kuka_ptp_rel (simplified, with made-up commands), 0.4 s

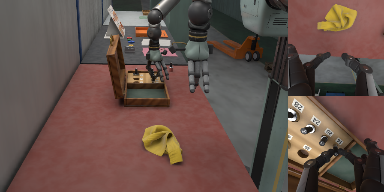R joints 87 27 -115 85 -63 2 13, 548 -161 76, -3 3 -100, -70 71 5, 7, tips 0 -13 144, 23 78 145, 0 11 146, -23 77 145. L joints 132 67 -138 112 -77 11 -140, 450 420 258, 0 0 -100, 0 -100 0, 28, tips 0 24 145, 23 -101 131, 0 -22 147, -23 -101 131. Torso joints 845. Base. Camera 654 1370 611, -3 -92 -40, -100 2 2

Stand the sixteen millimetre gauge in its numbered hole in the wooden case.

R: PTP_REL {A1 -0.30, A2 -0.17, A3 -0.04, A4 -0.27, A5 0.19, A6 -0.13, A7 -0.08}
R: GRIP(9.3)
R: SET_thumb({thumb_x 0.0, thumb_y -12.5, thumb_z 5.0})
R: SET_middle({middle_x 0.0, middle_y 19.6, middle_z 8.6})
L: GRIP(28.0)
